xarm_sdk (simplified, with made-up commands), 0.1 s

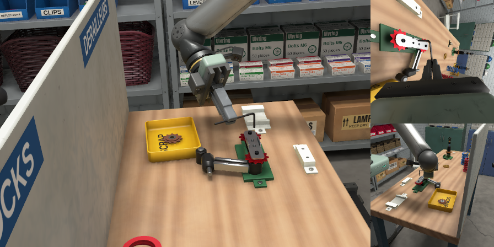R 568 -8 111, -31 78 -54, -21 49 84, 3. Camera 662 826 529, 0 -89 -46, -100 4 -6
arm.set_servo_cartesian([567.5, -8.4, 111.1, 122.4, 0.6, -157.9])
arm.set_gripper_position(21)

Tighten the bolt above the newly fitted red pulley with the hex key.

arm.set_servo_cartesian([566.6, -14.7, 102.3, 123.2, 1.0, -145.0])
arm.set_gripper_position(0)
